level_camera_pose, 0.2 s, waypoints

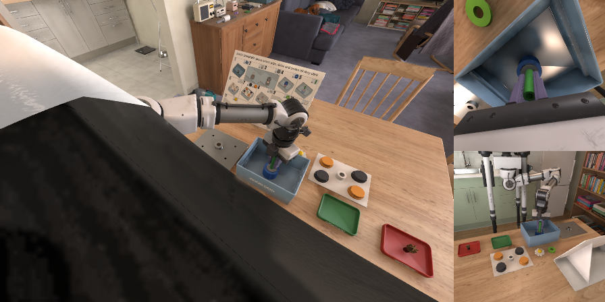R 172 509 357, 0 100 0, 56 0 -83, 16. Base. Camera 589, 0 78 63, 100 0 0
R543627339500600500556500417016 B500500500

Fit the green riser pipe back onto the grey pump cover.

R543627339500600500556500417036
